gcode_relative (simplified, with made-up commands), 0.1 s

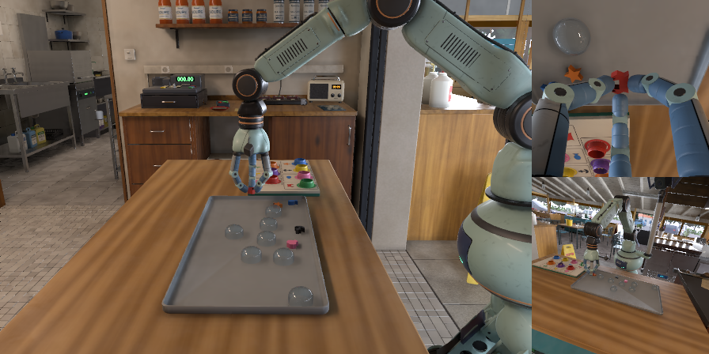R 574 100 64, 1 0 -100, 99 -17 1, 15, tips 0 -16 146, 15 9 146, -11 6 146. Base. Camera 177 991 389, 36 -89 -30, -93 -37 -1

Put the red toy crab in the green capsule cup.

G91 G1 X-10.2 Y-22.5 Z4.9 A0.0 B0.0 C0.0 S13.6
